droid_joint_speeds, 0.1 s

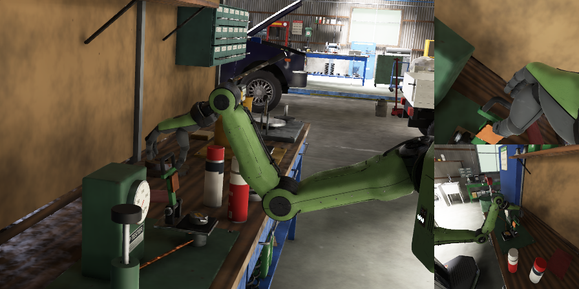R joints 61 17 91 -104 5, 663 -323 216, 19 -14 -97, 93 -29 22, 58, tips 15 10 124, 21 84 125, 4 83 125, -13 84 121. Torso joints 514. Camera 600 992 552, -5 -98 -22, -100 4 6

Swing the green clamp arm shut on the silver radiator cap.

[0.00, 0.00, 0.00, 0.00, 0.00, 0.39, 0.000, 0.000, 0.000, 0.000, 0.000, 0.000, 0.000, 0.000, 0.000, 0.000, 0.000, 0.000, 0.000]
